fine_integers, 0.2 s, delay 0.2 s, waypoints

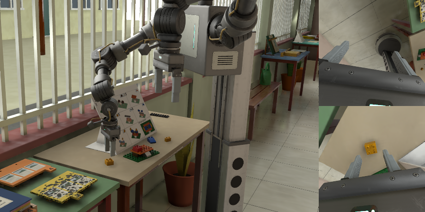R 427 -113 63, -1 0 -100, 10 -100 0, 54. L 427 468 466, 0 0 -100, 0 -100 0, 110. Base. Camera 894 1481 725, -39 -88 -26, -92 39 4
42719,-11341,6256,31336,1538,-117,5404,42669,46843,46568,31415,15,-4,11000,0,0,0

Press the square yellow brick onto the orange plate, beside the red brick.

43142,-11183,5443,31335,1254,95,5404,42681,46810,46577,31417,14,-2,11000,42,-1,0
